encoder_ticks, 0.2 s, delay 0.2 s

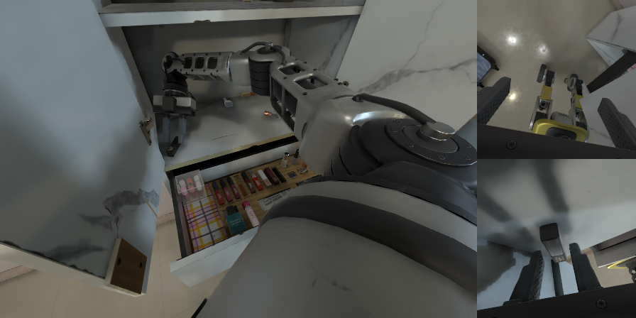R joints 91 41 -100 55 -47 97 -110, 498 -244 1000, -36 53 -77, -83 -56 0, 33. L joints 138 36 -101 89 -51 108 -119, 385 165 1270, 0 -2 -100, 9 -100 2, 110. Torso joints 438. Base. Head -50 45. Camera 92 -62 1314, 45 -54 -71, -77 -64 0
3086,2511,910,2669,1518,3155,792,33,3618,2462,902,3065,1473,3271,693,110,438,0,0,2048,1478,2560

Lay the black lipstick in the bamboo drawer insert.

3076,2508,910,2664,1515,3151,783,33,3618,2462,902,3065,1473,3271,693,110,438,0,0,2048,1480,2559
